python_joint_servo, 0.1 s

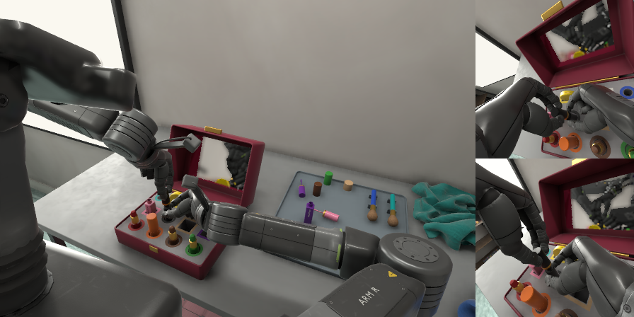R joints 92 37 -92 127 26 -40 129, 441 85 75, -12 84 -53, 99 14 0, 5, tips 16 31 125, 16 59 125, 6 44 67, -10 41 59, -21 39 53. L joints 141 28 -108 125 87 -87 114, 440 90 131, -5 0 -100, -93 -36 5, 11, tips 16 -33 124, 23 -58 125, 6 -59 125, -10 -43 56, -22 -42 51. Torso joints 145. Base. Camera -7 -254 559, 80 29 -53, 34 -94 0
right.servo_j([1.604, 0.642, -1.602, 2.216, 0.458, -0.706, 2.254])
right.gripper.move(0.005)
right.move_thumb(0.016, 0.031, 0.125)
right.move_index(0.016, 0.059, 0.125)
right.move_middle(0.006, 0.044, 0.067)
right.move_ring(-0.010, 0.041, 0.059)
right.move_little(-0.021, 0.039, 0.053)
left.servo_j([2.459, 0.485, -1.888, 2.174, 1.514, -1.512, 1.986])
left.gripper.move(0.011)
left.move_thumb(0.016, -0.033, 0.124)
left.move_index(0.023, -0.058, 0.125)
left.move_middle(0.006, -0.059, 0.125)
left.move_ring(-0.010, -0.043, 0.056)
left.move_little(-0.022, -0.042, 0.051)
torso.move(0.145)
base.move(0.000, 0.000, 0.000)

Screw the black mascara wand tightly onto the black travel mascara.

right.servo_j([1.614, 0.644, -1.600, 2.221, 0.467, -0.710, 2.253])
right.gripper.move(0.000)
right.move_thumb(0.017, 0.046, 0.120)
right.move_index(0.018, 0.045, 0.120)
right.move_middle(0.006, 0.044, 0.064)
right.move_ring(-0.010, 0.041, 0.056)
right.move_little(-0.021, 0.040, 0.052)
left.servo_j([2.425, 0.658, -1.862, 2.249, 1.416, -1.291, 1.502])
left.gripper.move(0.000)
left.move_thumb(0.016, -0.046, 0.120)
left.move_index(0.022, -0.052, 0.123)
left.move_middle(0.006, -0.054, 0.123)
left.move_ring(-0.011, -0.043, 0.056)
left.move_little(-0.021, -0.041, 0.052)
torso.move(0.143)
